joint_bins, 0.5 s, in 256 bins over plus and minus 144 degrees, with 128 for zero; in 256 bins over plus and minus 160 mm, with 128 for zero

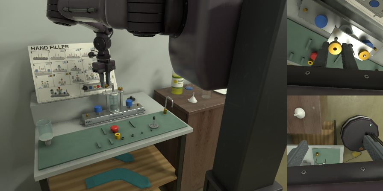R joints 152 58 -147 115 -79 26 -151, 419 -332 361, -1 0 -100, -96 -26 1, 110. L joints 94 44 -107 80 -76 5 160, 546 281 202, 0 0 -100, 55 -84 0, 25. Torso joints 840. Camera -404 382 531, 88 -28 -39, -31 -95 1

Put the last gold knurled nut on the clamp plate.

128 128 128 128 128 128 128 255 127 128 128 127 129 128 129 44 128
